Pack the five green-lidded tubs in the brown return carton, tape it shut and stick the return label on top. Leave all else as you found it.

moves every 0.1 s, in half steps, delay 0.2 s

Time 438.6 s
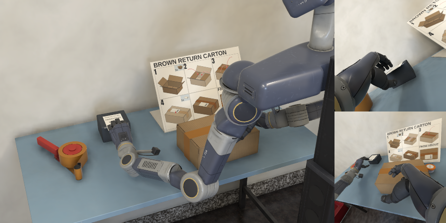C531 R553725588423561484473491596072t515503625i524590626m506590626r490540566l479539560e658716618 L450748626474553580517585449040t515481625i521426625m504426625r487425622l473424609e520729521

hold
L491502517
L480504535
L480502543
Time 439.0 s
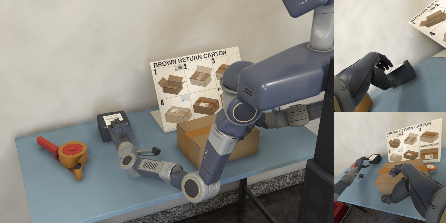C531 R553724588423561484473491596072t515503625i524590626m506590626r490540566l479539560e658716618 L449748627473553581517585450040t515481625i521426625m504426625r487425622l473424609e521729521

L484500543500498502500e482490545
L490498533e492494538
L497496522e493494526
Le497496512
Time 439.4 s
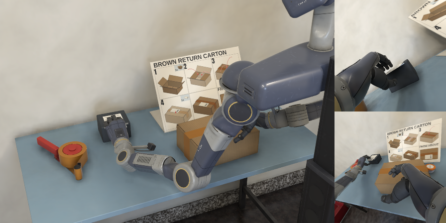C531 R553725588423561484473491596072t515503625i524590626m506590626r490540566l479539560e658716618 L445749636473553581517585450040t515481625i521426625m504426625r487425622l473424609e515726529

L502498502500500500500
hold
hold
Lt500495500i500504500m500504500r500504500l500505500
L502496498t500494500i500505500m500505500r500505500l500506500
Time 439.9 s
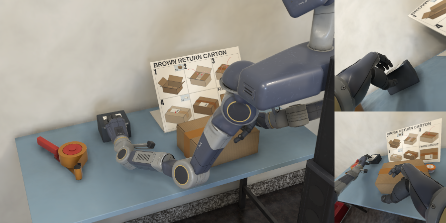C531 R553724588423561484473491596072t515503625i524590626m506590626r490540566l479539560e658716618 L444749638473553580517585450040t515481625i521426625m504426625r487425622l473424609e514725533

Li500505500m500505500r500505500l500506500
Lt500495500i500505500m500505500r500505500l500505500
Lt500495500i500505500m500505500r500505500l500505500
Lt500495500i500505500m500505500r500505500l500505500
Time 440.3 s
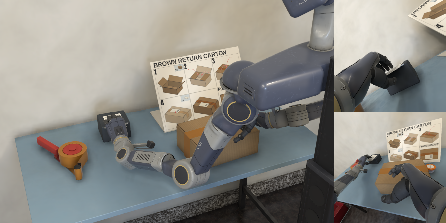C531 R553724588423561484473491596072t515503625i524590626m506590626r490540566l479539560e658716618 L444749638473553580517585450029t515475625i521431625m504431625r487431622l472430609e514725532

Lt500495500i500505500m500505500r500505500l500504500
Lt500495500i500505500m500505500r500505500l500504500
Lt500495500i500505500m500505500r500505500l500504500
Lt500495500i500501500m500501500r500505500l500504500
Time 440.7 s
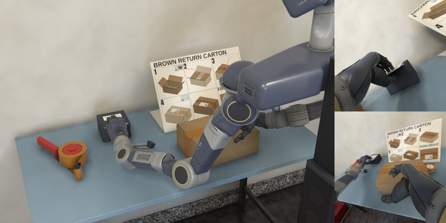C531 R553724588423561484473491596072t515503625i524590626m506590626r490540566l479539560e658716618 L444749638473553580517585450017t515469625i521437625m504437626r487437622l472436609e514725532

Lt500494500r500505500l500504500
Lt500494499r500506500l500504500
Lt500494500r500501500l500504500
Lt500497500i500501500m500502500r500502499l500501500
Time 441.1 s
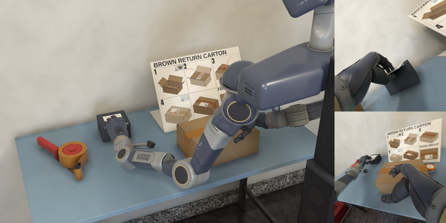C531 R553724588423561484473491596072t515503625i524590626m506590626r490540566l479539560e658716618 L444748638473553580517585450009t515463625i521439626m504439626r487442622l472441609e514725532

Lt500496498i500504499m500503499r501503499
Lt500494497i500505498
Lt500493497i500506498m500505498l500502500
Lt500495499r500504498
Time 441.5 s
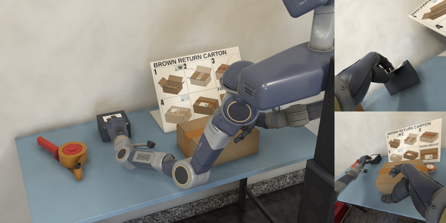C531 R553724588423561484473491596072t515503625i524590626m506590626r490540566l479539560e658716618 L444748638473553581517585450004t516458624i521440625m504439626r487443622l472443609e514725532

Lt500495499i499505499
L503494490t500494499i499506499m501505499
L507486482t501493497
L509478476t501492497i500507498
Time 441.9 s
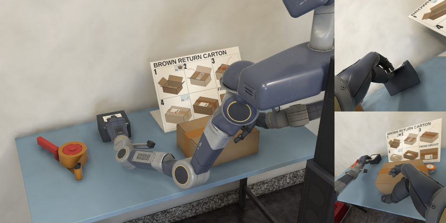C531 R553724588423561484473491596072t515503625i524590626m506590626r490540566l479539560e658716618 L444748638473552581516585450000t515457623i521441625m504441625r487443622l472445609e514725533

L512470467t501490496i500507498m500504498l500501500
L512460469t501490496i500507497r500501500
L511452473
L509440476
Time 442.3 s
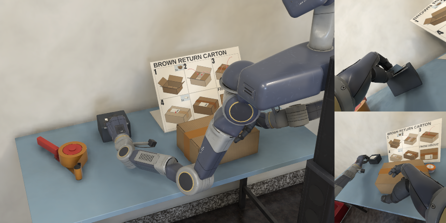C531 R553724588423561484473491596072t515503625i524590626m506590626r490540566l479539560e658716618 L446743633473553580517585450000t515455623i521443625m504443625r488446621l472446609e517727527

L509430476i499507498m500504499r500501500
L507422480e486492465
L507424486
L506452492
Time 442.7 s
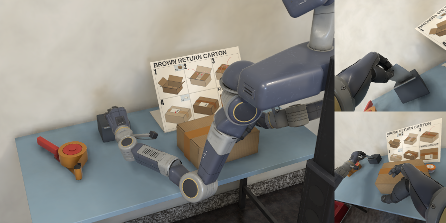C531 R553725588423561484473491596072t515503625i524590626m506590626r490540566l479539560e658716618 L448729627473553580517585450000t515454623i521443625m504443625r487447621l472446609e519728520

hold
hold
hold
R528504537496498492500 L532492492500516500500
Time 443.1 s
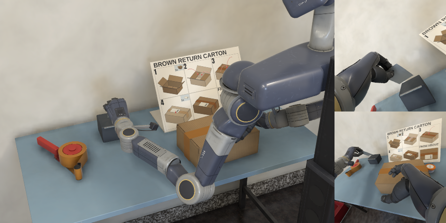C531 R553724588423561484473491596072t515503625i524590626m506590626r490540566l479539560e658716618 L448721626473553580517585450000t515455623i521444625m504444625r487447621l472446609e516726516

R556510575489496483500 L561486487500530500500
R567510589489498477500 L575482486500534500500
R567506587491500476500e582390538 L579484488500534500500e501498480
R566498571491504474500e562388533 L575486486500536500500e497496482
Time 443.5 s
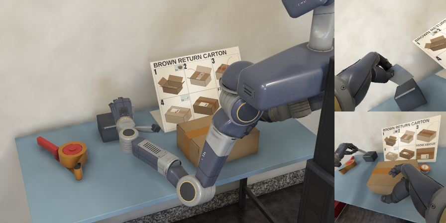C531 R560726599429567479471498596072t515503625i524590626m506590626r490540566l479539560e667707624 L457720625484553583510585448000t515455623i521444625m504444625r487447621l472446609e517726514

R563490551491506472500 L573486486502536500500e495496488
R539492526495504482500 L577488486502536498500e497496490
L577488486500536498500
R502500500500500498500 L577488488500536500500
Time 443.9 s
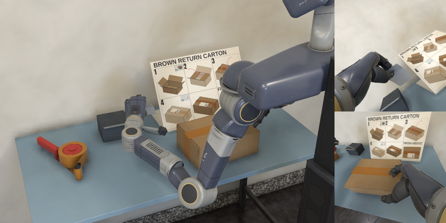C531 R575726613442578476475510596072t515503625i524590626m506590626r490540566l479539560e683681631 L477716622510552585494585448000t515455623i521444625m504444625r487447621l472446609e518726510

L577490488500536500500t502492497m500503498r500501500
L577492488500536500500e488494499
L575490488500534500500e484492499
L575492488500534500500e486494503
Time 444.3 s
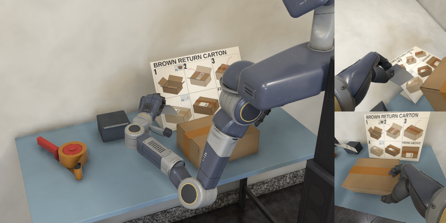C531 R575726614443578476475511596072t515503625i524590626m506590626r490540566l479539560e683681631 L493715620529553580482585451000t515455623i521444625m504444625r487447621l472446609e518726509

L577494488500536500500e486494507
L577494488500536500500e484494509
L575494488500534500500e485494511
L575496488500534500500e485496513
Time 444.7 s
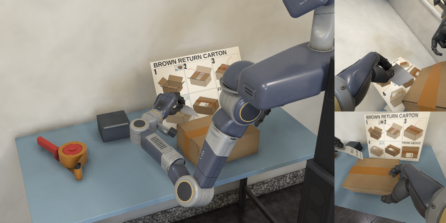C531 R575726614443578476475511596072t515503625i524590626m506590626r490540566l479539560e683681631 L510713617549553569470585457000t515455623i521444625m504444625r487448621l472446609e515725509

L575498486500534500500e485494515
L575498486500536500500
L577498488500536500500
L576500490500534500500
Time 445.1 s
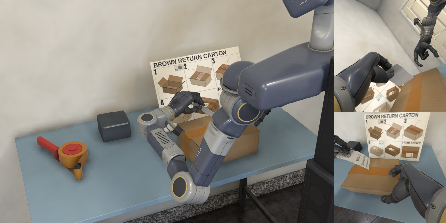C531 R575726614443578476475511596072t515503625i524590626m506590626r490540566l479539560e683681631 L528713614566553554459585466000t515455623i521444625m504444625r487448621l472446609e512724512

L570500490500532500500
L544500492500520500500e487494517
hold
R500498496
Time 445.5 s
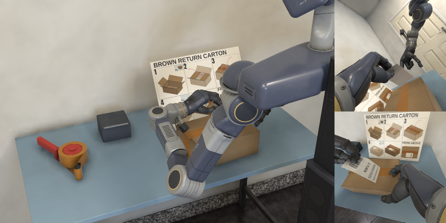C531 R575726614443578476475511596072t515503625i524590626m506590626r490540566l479539560e683681631 L544713611577553536452585477000t515455623i521444625m504444625r487448621l472446609e509723518

L500498498i500508497r500501500
hold
hold
R500500500
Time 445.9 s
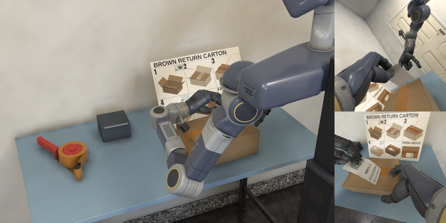C531 R575726613443578476475511596072t515503625i524590626m506590626r490540566l479539560e682681631 L544713611577553535452585478000t515455623i521444625m504444625r487448621l472446609e508722518

L500500500
hold
hold
hold
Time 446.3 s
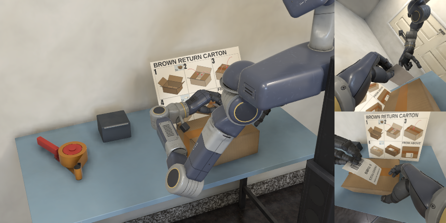C531 R575726614443578476475511596072t515503625i524590626m506590626r490540566l479539560e682681631 L544713611577553535452585478000t516455623i521444625m504444625r487449621l472446609e508722518

L500520502
L500540506
L498544506500498502500
R496500498 L496540504498498504500e498500502
R478504493 L490534499496500508500
